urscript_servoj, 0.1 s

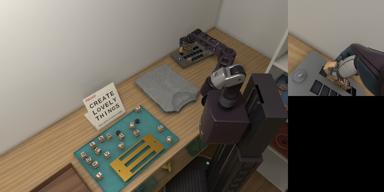R joints 103 121 -101 70 76 -49 12, 148 -742 76, 2 -3 -100, 52 -86 3, 6, tips 14 27 105, 13 54 106, 6 38 54, -8 36 48, -18 35 44. Torso joints 593. Base. Camera 384 696 1246, 1 -65 -76, -100 -3 1
servoj([1.7957, 2.1140, -1.7707, 1.2297, 1.3324, -0.8583, 0.2069])
rq_move(237)
set_thumb([0.014, 0.027, 0.105])
set_index([0.013, 0.054, 0.106])
set_middle([0.006, 0.038, 0.054])
set_ring([-0.008, 0.036, 0.048])
set_little([-0.018, 0.035, 0.044])
set_torso([0.593])
set_base([0.000, 0.000, 0.0000])

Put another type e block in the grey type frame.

rq_move(255)
set_thumb([0.013, 0.035, 0.103])
set_index([0.014, 0.045, 0.103])
set_ring([-0.008, 0.035, 0.049])
set_base([0.000, 0.000, -0.0002])
